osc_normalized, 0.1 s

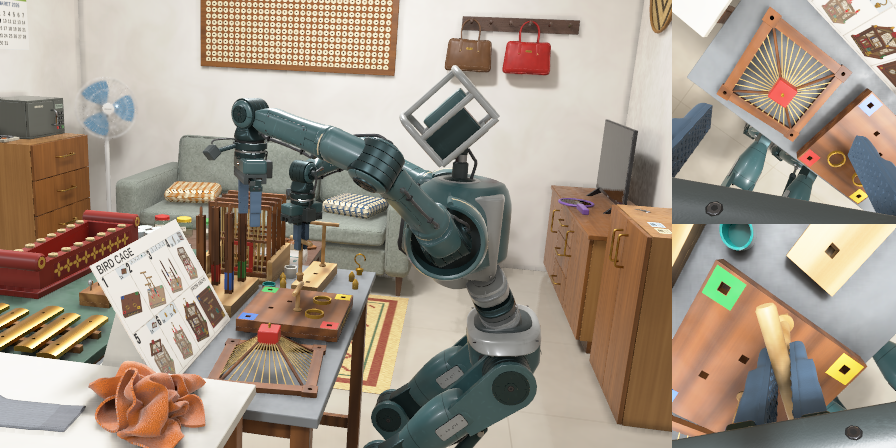R 446 -125 173, 0 0 -100, -66 -76 1, 11. L 460 329 362, 0 0 -100, 48 -88 0, 110. Base. Camera 55 1657 689, 16 -96 -24, -98 -17 5

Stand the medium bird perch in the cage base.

[0.003, 0.062, 0.011, -0.003, 0.004, -0.111, 0.99, 0.000, 0.000, 0.000, 0.000, 0.000, 0.000, -1.00, 0.000, 0.000, 0.000]
